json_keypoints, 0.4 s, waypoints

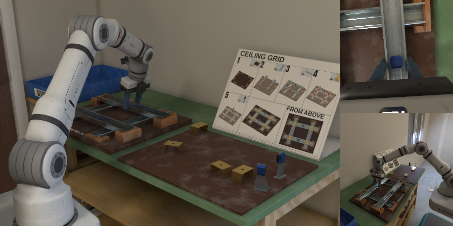R 605 412 907, -3 33 -94, 99 11 0, 47. Camera -336 -1066 1471, 57 75 -33, 79 -61 -3
{"arm": {"points": [608.6, 371.5, 1019.6, 571.5, 407.9, 906.5, 637.6, 415.2, 906.7]}}

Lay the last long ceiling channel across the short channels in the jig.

{"arm": {"points": [608.4, 371.6, 1016.6, 563.5, 407.3, 903.4, 645.5, 416.5, 903.8]}}
